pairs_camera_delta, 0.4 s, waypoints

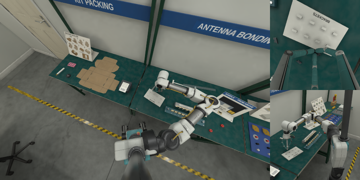R 232 8 1007, 0 41 91, -76 -59 27, 5, tips 0 -9 199, 8 4 199, -9 4 199. Base. Camera 971, 0 -41 -91

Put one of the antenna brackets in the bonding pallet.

position x=+88 y=-45 z=+19 rotation rx=+0.5 ry=+12.3 rz=+26.5 grip=-3 thumb thumb_x=+0 thumb_y=+0 thumb_z=+0 index index_x=-3 index_y=-1 index_z=-1 middle middle_x=+3 middle_y=-1 middle_z=-1 | base forward=+0 left=+0 turn_left=+0.0
